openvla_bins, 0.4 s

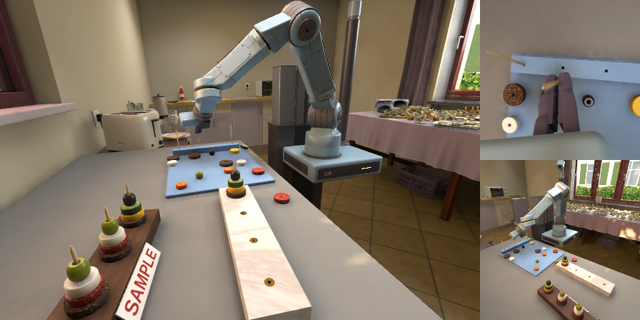R -159 -115 861, -30 53 79, 87 -19 46, 3. Camera 269, -4 -95 -32

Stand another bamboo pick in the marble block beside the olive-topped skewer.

156 136 63 129 115 124 0
